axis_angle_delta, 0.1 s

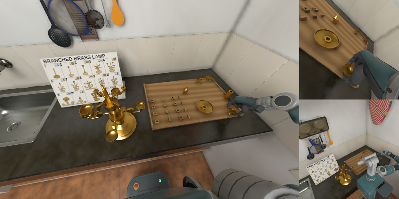R 367 -560 45, 0 1 -100, 100 9 0, 24, tips 15 19 124, 16 72 125, 6 43 68, -9 40 60, -21 40 55. Base. Head -10 50. Camera 126 -20 543, 63 -11 -77, -18 -98 0

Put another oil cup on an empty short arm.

position: 0.1 0.1 0.0; gripper: 1.0; thumb: 0.1 0.7 -0.1; index: 0.0 -0.8 -0.1; middle: 0.0 0.0 -0.2; ring: 0.0 0.0 -0.2; little: 0.0 0.1 -0.1
base: 0.0 0.0 0.0
